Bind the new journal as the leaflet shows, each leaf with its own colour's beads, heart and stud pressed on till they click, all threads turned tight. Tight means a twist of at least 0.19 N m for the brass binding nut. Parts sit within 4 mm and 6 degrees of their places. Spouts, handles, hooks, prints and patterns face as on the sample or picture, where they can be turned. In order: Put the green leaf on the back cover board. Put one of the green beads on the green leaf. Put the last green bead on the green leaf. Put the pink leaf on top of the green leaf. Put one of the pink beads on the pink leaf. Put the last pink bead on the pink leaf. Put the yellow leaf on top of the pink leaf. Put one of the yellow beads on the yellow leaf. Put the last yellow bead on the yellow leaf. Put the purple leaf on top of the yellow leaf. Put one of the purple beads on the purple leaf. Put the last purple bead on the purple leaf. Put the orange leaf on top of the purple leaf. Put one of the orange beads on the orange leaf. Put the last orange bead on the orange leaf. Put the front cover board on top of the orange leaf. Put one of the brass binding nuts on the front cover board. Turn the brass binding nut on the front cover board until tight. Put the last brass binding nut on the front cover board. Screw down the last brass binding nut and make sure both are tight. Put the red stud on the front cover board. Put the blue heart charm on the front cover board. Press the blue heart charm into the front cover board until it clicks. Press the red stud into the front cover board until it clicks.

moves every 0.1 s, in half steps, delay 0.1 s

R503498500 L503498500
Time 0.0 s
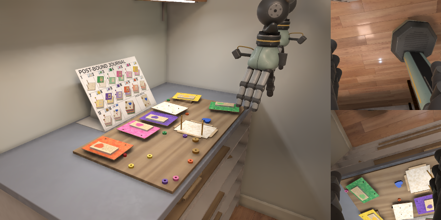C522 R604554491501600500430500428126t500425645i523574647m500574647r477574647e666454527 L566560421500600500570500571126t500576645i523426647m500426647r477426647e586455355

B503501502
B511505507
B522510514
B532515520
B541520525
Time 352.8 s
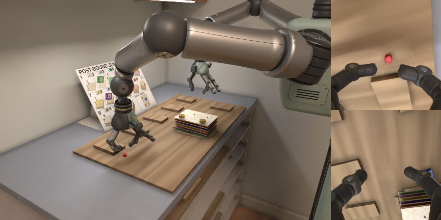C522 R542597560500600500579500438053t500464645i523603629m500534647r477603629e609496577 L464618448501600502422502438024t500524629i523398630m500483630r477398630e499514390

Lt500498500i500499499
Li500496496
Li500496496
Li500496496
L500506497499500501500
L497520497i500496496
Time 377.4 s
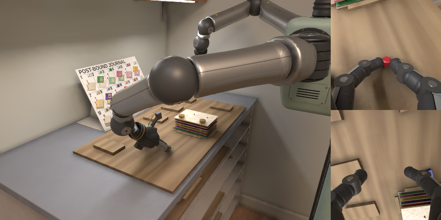C522 R542597560500600500579500438053t500464645i523603629m500534647r477603629e609495577 L499622460562557555559513420007t500514645i523410639m500489647r477410639e503536373

hold
L504498501501500499500
hold
L503498500
Lt500497499m500506498
L503500500t500499500m500502500
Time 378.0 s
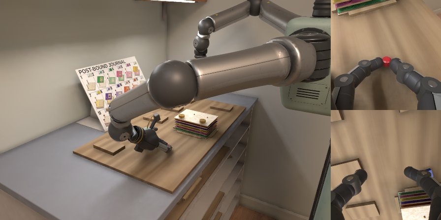C522 R542597560500600500579500438053t500464645i523603629m500534647r477603629e609495577 L499622461563555555559513420007t500514645i523410639m500489647r477410639e503537373

L503500500501500501500t500501500m500499500
L503500500
L503500500500500500500t500501500
Lt500502500m500499500
Lt500504500m500497500
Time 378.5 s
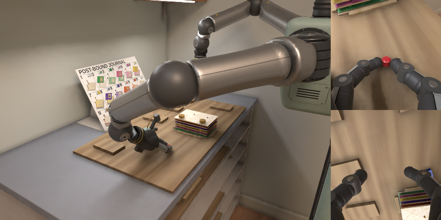C522 R542597560500600500579500438053t500464645i523603629m500534647r477603629e609495577 L499622461563554556559514420010t500515645i523410639m500487648r477410639e503537373

L503498500t500508500i500496497m500492499r500496497
Lt500510500i500492494r500492494
Lt500510500i500491493r500491493
Lt500508500i500492494m500498500r500493494
Lt500507500i500495496r500495496
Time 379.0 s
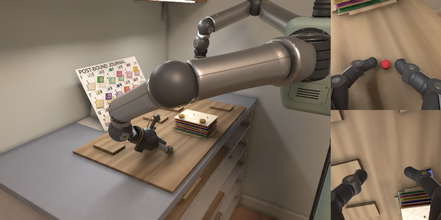C522 R542597560500600500579500438053t500464645i523603629m500534647r477603629e609495577 L499622461563554556559513420027t500524644i523399631m500480647r477401631e503537373

Lt500505500i500497497
L503496500
L503484500t500502501i500497497r500498499
L503472500499500501500t500499501i500498498
L503476500494504506500t500495500
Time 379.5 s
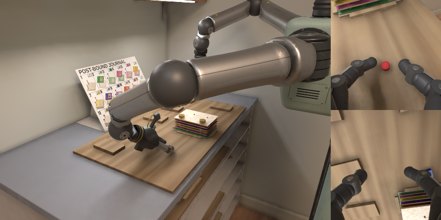C522 R542597560500600500579500438053t500464645i523603629m500534647r477603629e609495577 L499619461563555555559513420030t500527645i523401632m500480647r477397629e503536372

L504486501491510511500e490472521
L504490504487516516500t500496500e486464537
L503490506484518521500i500497498
L504490504484520524500
L506492503483520525500t500499500i500496496
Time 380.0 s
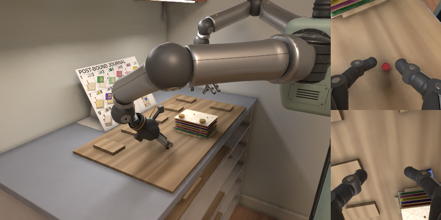C522 R542597560500600500579500438053t500464645i523603629m500534647r477603629e609496577 L500617461559570539545511412025t500522645i523401632m500480647r477397629e500527379

L506492503484520527500i500497497
L504490501486520525500
L504492501487522527500
L506492503487522527500
L506492503489520528500
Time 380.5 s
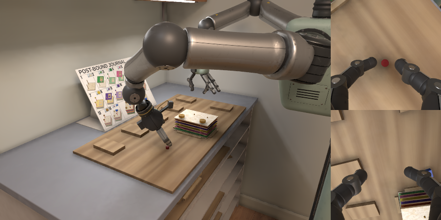C522 R542597560500600500579500438053t500464645i523603629m500534647r477603629e609496577 L500616462545587518525507403025t500522645i523398629m500480647r477397629e499518387

L506492503491520528500
L507492501491520528500e501466533
L507492501493520530500
L506492503496522530500
L506494503494520528500
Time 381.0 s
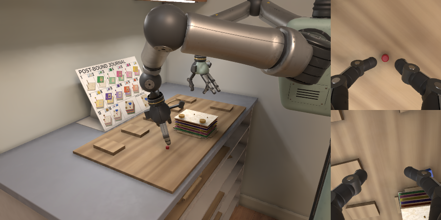C522 R542597560500600499579500438053t500464645i523603629m500534647r477603629e609496577 L501614462522597505504504400025t500522645i523398629m500480647r477397629e499510393

L507494501497518528500
L507494501498518527500
L506496500500514520500
L503496500499510513500
L503498500499506507500
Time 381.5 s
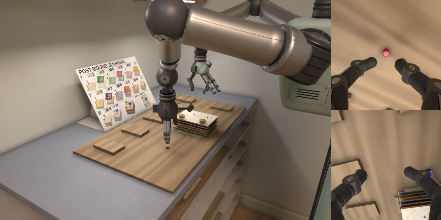C522 R542597560500600499579500438053t500464645i523603629m500534647r477603629e609496577 L502613463502600501490501401025t500522645i523398629m500480647r477397629e500506397

L503498500
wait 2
Lt500502501m500498501
Lt500515505m500485504
Lt500531505m500466504
Lt500545501m500454500
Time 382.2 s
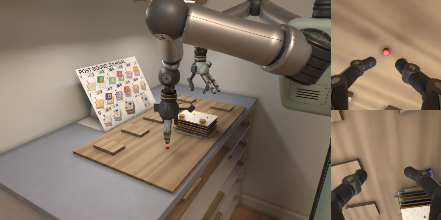C522 R542597560500600499579500438053t500464645i523603629m500534647r477603629e609496577 L502613463500600501489501401051t500534649i523398629m500465651r477397629e500506398

Lt500542496m500461496
hold
hold
hold
hold
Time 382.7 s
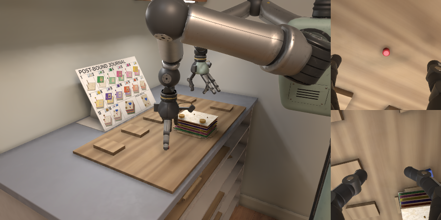C522 R542597560500600499579500438053t500464645i523603629m500534647r477603629e609496577 L502613463500600501489501401126t500573646i523398629m500427647r477397629e500506398

L501500499500506500500t500498499m500503499
L501500499500516500500t500494499m500506499
L501502499500524500500t500491500m500509500
L501502499500530500500t500490500m500510500
L501502499500534500500t500491500m500510500
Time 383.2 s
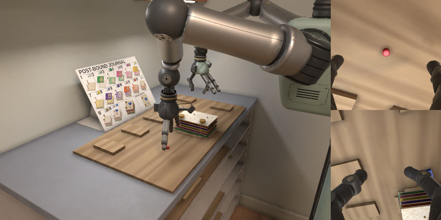C522 R542597560500600499579500438053t500464645i523603629m500534647r477603629e609496577 L502614463501600500475501403115t500567645i523398629m500435647r477397629e500506398

L501502499500536500500t500492499m500511500e501492507
L501502499500536500500t500494499m500511500
L504502499500534500500t500494499m500511500e497508500
L504502499500534500500t500494500m500511498e494520497
L501504499500536500500t500493500m500512493
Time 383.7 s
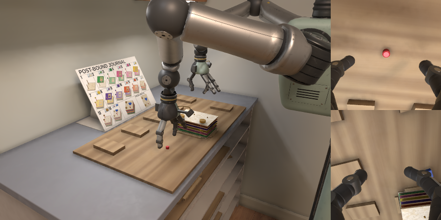C522 R542597560500600499579500438053t500464645i523603629m500534647r477603629e609495577 L502615463501600500445501417088t500557645i523398629m500451647r477397629e500506398

L501502499500536500500t500492500m500512489
L503502500500534500500t500491499m500511486
L503502500500534500500t500491496m500510490
L501502499500534500500t500491493m500510495
L501502499501536499500t500491490m500510498
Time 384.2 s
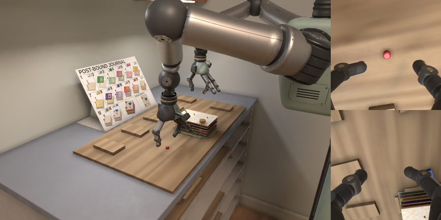C522 R542597560500600499579500438053t500464645i523603629m500534647r477603629e609495577 L502616463501600500418501442055t500544642i523398629m500471631r477397629e500507399

L501502499501536499500t500490488m500505500
L501502499500534500500t500490490m500505500
L501502499500534500500t500491494m500504500e497514503
L501502499500534500500t500492498
L503504497500530500500t500494500
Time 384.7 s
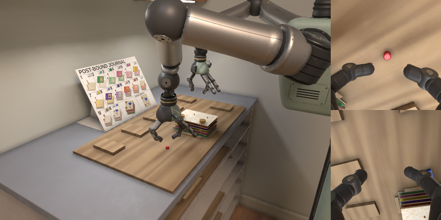C522 R542597560500600499579500438053t500464645i523603629m500534647r477603629e609496577 L502617463502600501405502469034t500530629i523398629m500479631r477397629e499508398

L503502500501524501500t500494500
L503500500500516500500t500498500m500501500
Lt500498499i500504503m500503498r500503502
L501498499500502500500t500498500i500499500m500499500r500501500
Lt500499500m500501500
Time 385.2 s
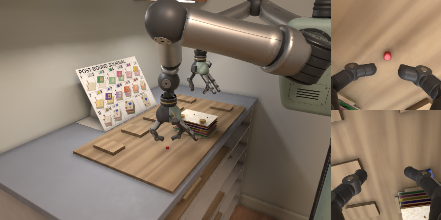C522 R542597560500600499579500438053t500464645i523603629m500534647r477603629e609495577 L502618463502600500401502485025t500525629i523399631m500481630r477399631e499508399

Lt500498499i500502502m500502499r500502502
L503502497t500499500i500499500m500500501r500498499
L503514497t500498500m500499501
L503526497501500501500m500498501
L501530499
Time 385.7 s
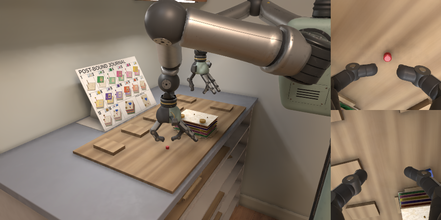C522 R542597560500600499579500438053t500464645i523603629m500534647r477603629e609496577 L502620462501600501401502485024t500523629i523398630m500481631r477397629e499510399

L501528499
L501522499
L500516500
L501508499
hold
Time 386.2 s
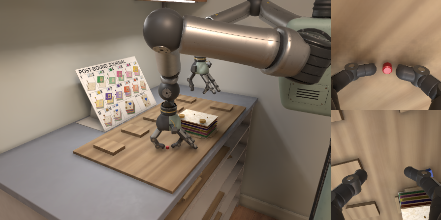C522 R542597560500600499579500438053t500464645i523603629m500534647r477603629e609495577 L502626462501600501401501485024t500522629i523399630m500480631r477397629e498513400

hold
hold
L501500501t500496500m500503500
L500502503499500501500t500495500m500505500
L501502501
Lt500496500m500505500
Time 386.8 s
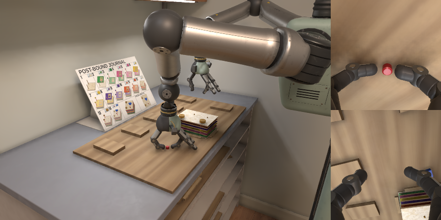C522 R542597560500600500579500438053t500464645i523603629m500534647r477603629e609495577 L502627463500600501401501485018t500519629i523399630m500483630r477397629e498513401

Lm500505500
Lt500497500
Lt500497500m500504500
Lt500501500i500499499m500501500r500501501
Lt500500499i500502501m500502499r500503503
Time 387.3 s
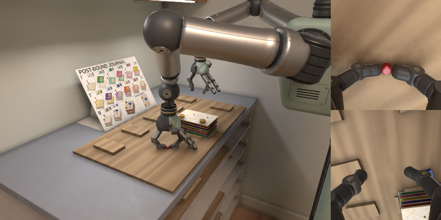C522 R542597560500600499579500438053t500464645i523603629m500534647r477603629e609496577 L502627463500600501401500485010t500516629i523399630m500488630r477397629e498513401

Lt500499499i500503503m500503498r500505504
Li500503503m500503499r500505504
L501500499i500503503
L501494499r500506505
L501486499
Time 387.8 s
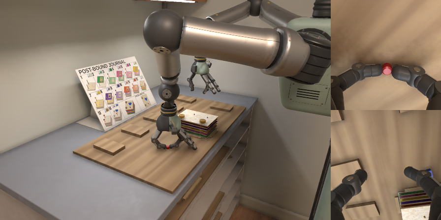C522 R542597560500600499579500438053t500464645i523603629m500534647r477603629e609496577 L502626463501600501401501485010t500517628i523400632m500488630r477400632e498513401

L501480499i500503502r500506504
L501472499
L501468499t500498499i500502502r500502501
L501466499i500504503r500502501
L501478499
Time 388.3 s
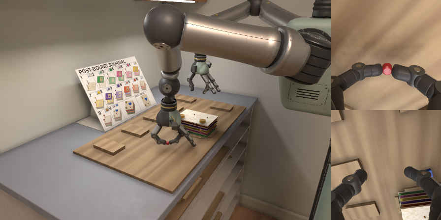C522 R542597560500600499579500438053t500464645i523603629m500534647r477603629e609495577 L502619463500600501401500485010t500516628i523405636m500489630r477408637e499509399

Li500501501
Li500501500r500501501
hold
L503496500i500499499m500503499
L504480501500506500500i500501501
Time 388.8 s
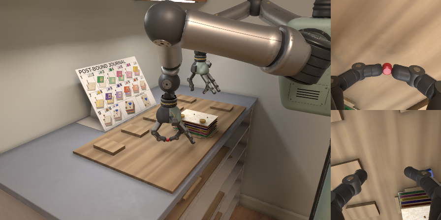C522 R542597560500600499579500438053t500464645i523603629m500534647r477603629e609496577 L502618463500600500401500485010t500516628i523408637m500488630r477409638e499509399

L508462506500514500500e507472507
L520454514500522500500
L532456524500528500500
L544466536500530500500
L552476544500534500500
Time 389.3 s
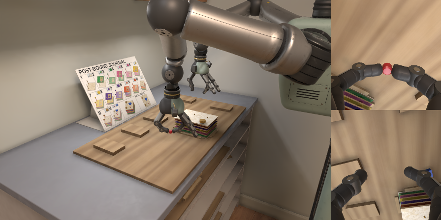C522 R542597560500600500579500438053t500464645i523603629m500534647r477603629e609495577 L508608468500600501400500506010t500516628i523409638m500489630r477409638e501501403

L563486553500536500500
L569492558500534500500e512488578
L575494561500534497500e515490581
L576494562501534499500e520494582
L575494561501534499500e525496582
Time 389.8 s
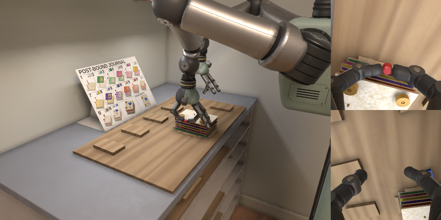C522 R542597560500600499579500438053t500464645i523603629m500534647r477603629e609495577 L524606483501600500407501536010t500516628i523409638m500489630r477409638e504498423

L575494561501534499500
L571494557500534500500
L563496553500530500500
L549496541501522499500
L534496526501516499500
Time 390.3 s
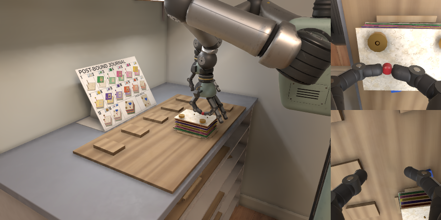C522 R542597560500600499579500438053t500464645i523603629m500534647r477603629e609495577 L543605500501600500422501563010t500516628i523409638m500489630r477409638e512498442

L517498509
L506498500
hold
hold
hold
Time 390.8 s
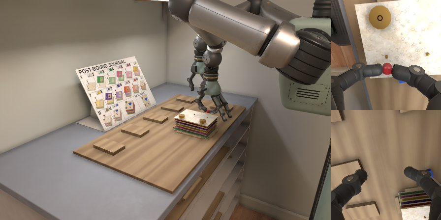C522 R542597560500600499579500438053t500464645i523603629m500534647r477603629e609495577 L546604502502600500425501566010t500516628i523409638m500489630r477409638e513498444

hold
L500500497
L499500496
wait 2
L500498497
hold
L501502496501502501500
L501510493
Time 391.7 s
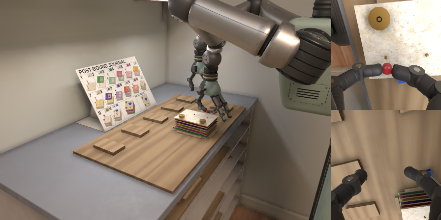C522 R542597560500600499579500438053t500464645i523603629m500534647r477603629e609495577 L545605501502600500425501566010t500516628i523409638m500489630r477409638e513498444

L501514493
L501512496
L500512497
L500510497
L501510496
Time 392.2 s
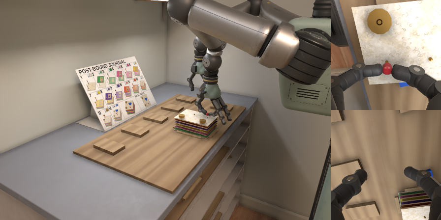C522 R542597560500600499579500438053t500464645i523603629m500534647r477603629e609495577 L545608501501600501425500566010t500516628i523409638m500489630r477409638e512500445

L501510496
L501508499
hold
hold
hold
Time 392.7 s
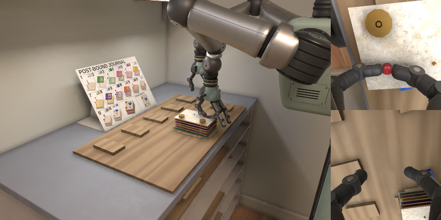C522 R542597560500600499579500438053t500464645i523603629m500534647r477603629e609495577 L545610501501600501425501566010t500516628i523409638m500489630r477409638e512501445

hold
L501498496500502503500t500499500i500499499m500503498
R501500496 Lm500501499
R506508480500496500500 L500498497500500500500t500501500i500500501m500499500
R509516460500488500500 L500496497
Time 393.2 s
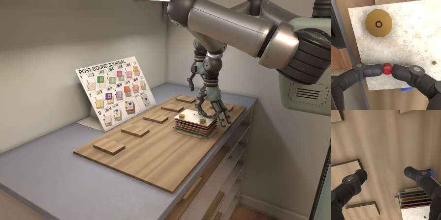C522 R542598559500600499579500438053t500464645i523603629m500534647r477603629e608496577 L545610501500600500426500567010t500517629i523409638m500488630r477409638e513501446

R512526441500480500500 L500488497t500501500m500499500
R514536424500476500500 L500478497t500501500m500499500e504482496
R516540417500476500500 L500470494t500503500m500497500
R516540417500474500500 L497468492t500504500m500497500
R516540419500474500500 L486472480500502500500t500503500i500496497m500496500r500496497
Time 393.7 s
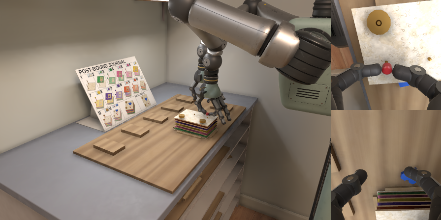C522 R546608539500600499591499457053t500464645i523603629m500534647r477603629e601499575 L545605500500600501426500567016t500519629i523409639m500485630r477409638e513497444

R514536427500478500500 L470478467500508500500t500501500i500492494m500497500r500492494
R512526443500484500500e466510480 L461484455500518500500i500491493r500491493
R509516460500488500500 L451488445500528500500t500499500i500492494r500492494
R504506479 L444490435500534500500r500495496
R503502492500498500500 L437490428500534500500i500497497e480484415
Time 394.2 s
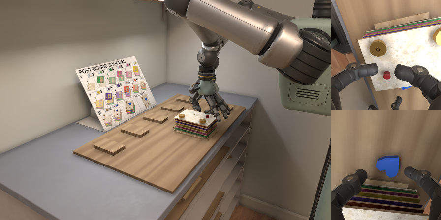C522 R549614527501600500596499470053t500464645i523603629m500534647r477603629e593502570 L535601490501600501437500578020t500520628i523399631m500483631r477399631e508493427

L432492426499534501500r500499499
L432492426499534501500i500497497r500499499
L432492423500534500500
L432490423500534500500
L434492425499534501500e492518409
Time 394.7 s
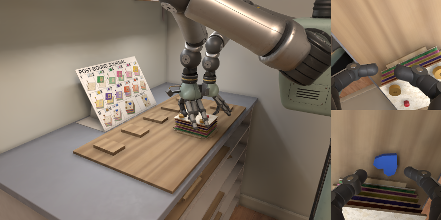C522 R549615526501600500596499471053t500464645i523603629m500534647r477603629e593502570 L517599469501600501465499594019t500520628i523400631m500482631r477398629e505491402

L435492426499532501500
L438492429500530500500
L444492438500530500500e502526428
L458494452499524501500e500528449
L472496466499514501500
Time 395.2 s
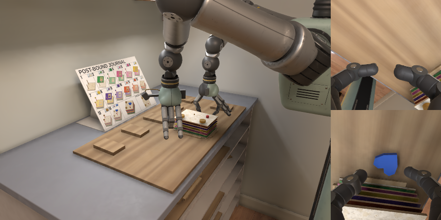C522 R549615526501600500596499471053t500464645i523603629m500534647r477603629e593502570 L499597449501600502495498600019t500520628i523399631m500482631r477398629e506497380

L487496484499508501500
hold
L504498501
hold
hold
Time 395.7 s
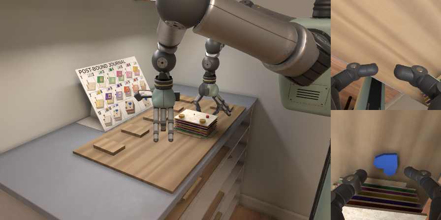C522 R549615526501600500596499471053t500464645i523603629m500534647r477603629e593502570 L497597447500600501499499600019t500520628i523399631m500482631r477398629e506498378

hold
hold
L503498503
hold
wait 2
R503518500
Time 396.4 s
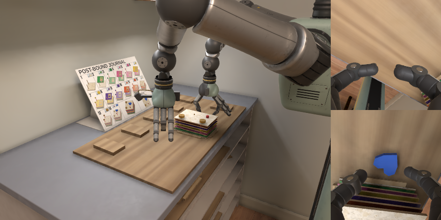C522 R549615526501600500596499471053t500464645i523603629m500534647r477603629e593502570 L497597447500600501499499600019t500520628i523399631m500482631r477398629e506498379

R503536500
R503538500 L503498500
R501528501
R501514501
hold
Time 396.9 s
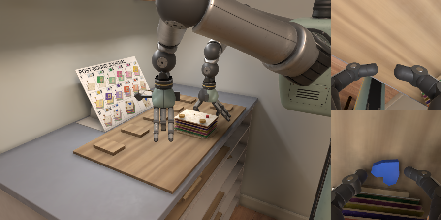C522 R549623527501600500596499471053t500464645i523603629m500534647r477603629e591508570 L497597447500600501499499600019t500520628i523399631m500482631r477398629e506498379

hold
R504498499500498503500t500502500m500498500 Lt500502500m500498500
Rt500505500m500495500 Lt500505500m500494500
Lt500509501m500491500
Rt500505500m500495500 Lt500511500m500489500
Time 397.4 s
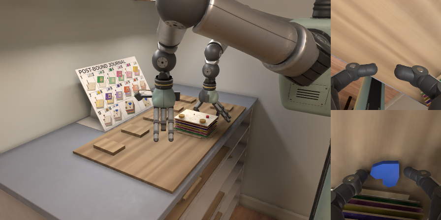C522 R549623526500600500596500471046t500467645i523603629m500531647r477603629e591508571 L497597447500600501499499600028t500523629i523399631m500478631r477398629e506498379

Rt500505500m500495500 Lt500509501
Rt500505500m500495500 Lm500495500
Rt500505500m500495500 Lt500503500
Rt500502499i500499501m500496499
Rt500504499i500495504m500491498r500497503
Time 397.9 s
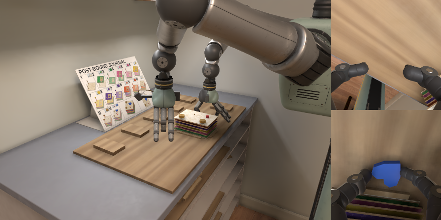C522 R549622526500600500596500471039t500471645i523603629m500527647r477603629e591507571 L497597447500600501499499600045t500532629i523399631m500470631r477398629e506498379

Ri500494505r500494505
Rt500506499i500494505m500491498r500492506
R501498499i500494505r500494505
R501492499i500494505r500494505
R503484500i500493505r500493505
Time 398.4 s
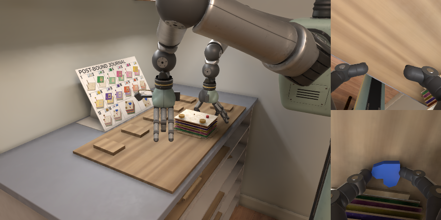C522 R549622526500600500596500471038t500471645i523594636m500526647r477595636e591507571 L497597447500600501499499600045t500532629i523399631m500470631r477398629e506498379

R503478500i500494504r500496502
R503472500
R503468500i500497502r500497501
R503468500i500497502r500494504
R503478500
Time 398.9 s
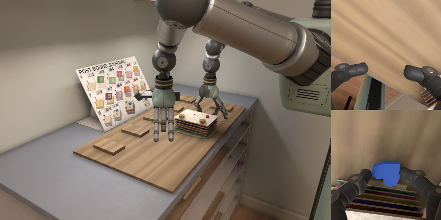C522 R549615526499600500596500471038t500471645i523588641m500526647r477588640e594503571 L497597447500600501499499600045t500532629i523399631m500470631r477398629e506498379

Rr500495503
hold
hold
hold
R501488499500508500500
R501476499500516500500e503484497
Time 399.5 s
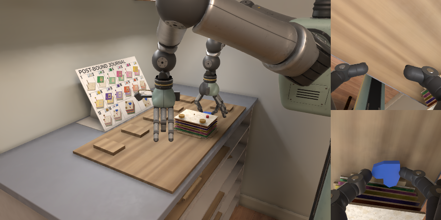C522 R549614526500600500596500471038t500471645i523586641m500526647r477582643e594502571 L497597447500600501499499600045t500532629i523399631m500470631r477398629e506498379

R500468497500524500500e504480496
R496462493500530500500
R490462490500534500500
R486464489500534500500
R482470484501534501500
